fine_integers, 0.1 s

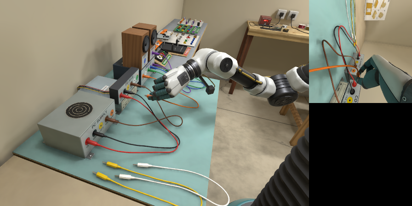R 601 -303 104, 78 -28 -56, 39 92 8, 1, tips 13 34 125, 16 56 125, 7 45 64, -10 43 57, -22 42 52. Base. Camera 677 229 464, -13 -80 -59, -99 11 6
60102,-30262,10366,4737,21164,-1465,96,1342,3435,12459,1603,5592,12546,654,4471,6424,-973,4280,5684,-2189,4165,5150,0,0,0

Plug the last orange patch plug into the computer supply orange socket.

60395,-25684,9078,4971,21113,-1662,0,1545,4285,12206,1684,4831,12340,651,4467,6429,-981,4300,5681,-2130,4087,5126,-1,-7,1
